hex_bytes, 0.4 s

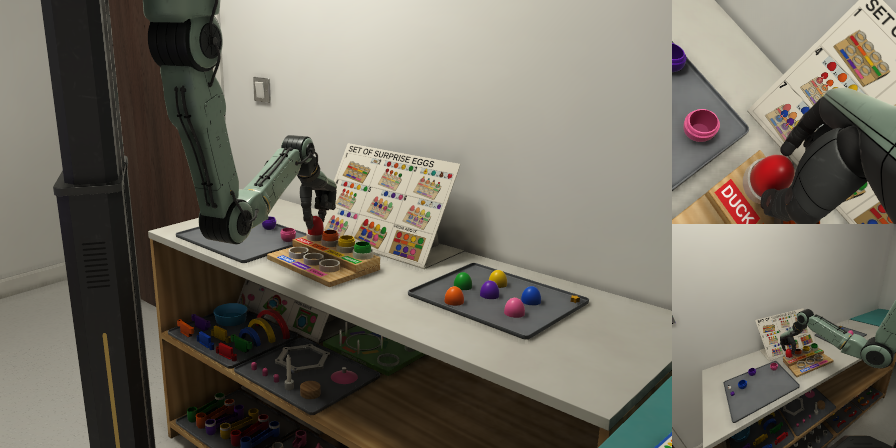R -62 613 1922, 0 100 0, 47 0 89, 30, tips 19 22 148, 20 89 150, 8 53 78, -13 51 69. Camera 1468, 0 31 95, 100 1 0

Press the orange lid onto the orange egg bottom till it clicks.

7E17F7691800800800AA37FC7F47FC80080F8007F380284F8017F9844
